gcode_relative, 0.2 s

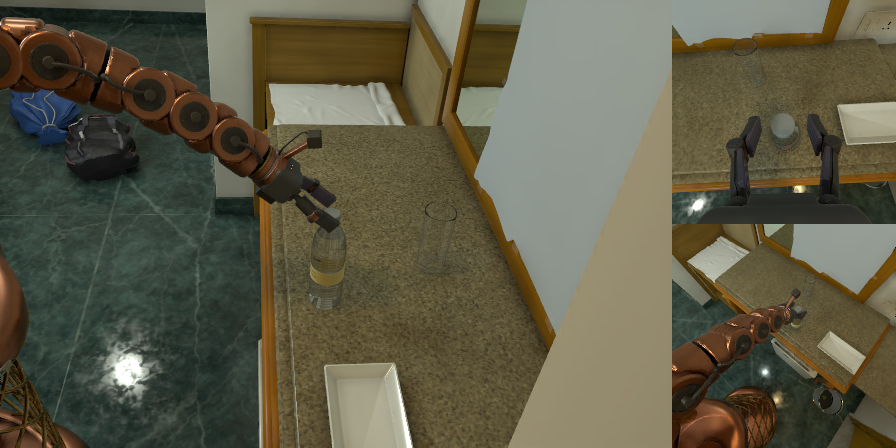R 479 605 222, 55 52 -65, 69 -73 0, 59. Camera 1000 -93 889, -46 63 -62, 77 63 7

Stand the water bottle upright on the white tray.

G91 G1 X4.4 Y4.7 Z-4.6 A0.0 B0.0 C0.0 S51.8
